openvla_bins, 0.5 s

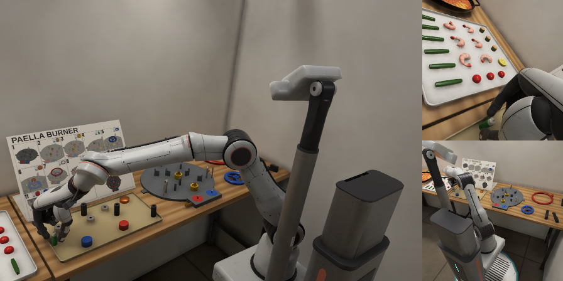R -494 297 1008, -12 91 39, -98 -18 12, 11, tips 22 44 176, 25 91 178, 6 62 106, -14 57 94, -30 56 85. Base. Camera 760, 12 -91 -39

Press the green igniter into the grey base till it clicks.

128 129 128 128 128 128 7 128 132 128 129 127 128 127 128 128 128 128 128 128 128 128 128 128 128
